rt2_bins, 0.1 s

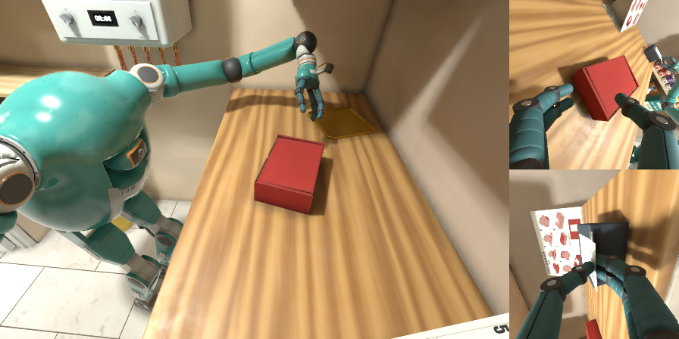R 504 -596 80, 92 16 -34, -34 -6 -94, 0, tips 0 -8 146, 12 7 147, -12 7 147. L 620 272 135, 24 -75 -62, -53 -64 56, 61, tips 0 39 145, 12 -38 147, -12 -38 146. Base. Camera 637 -420 492, -20 72 -66, 96 27 1

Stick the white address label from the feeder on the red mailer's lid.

0 128 128 128 128 128 128 255 128 136 122 128 122 124 128 121 124 128 128 128 128 128 128 132 128 128 128 128 128 128 128 128 128 128 128 128
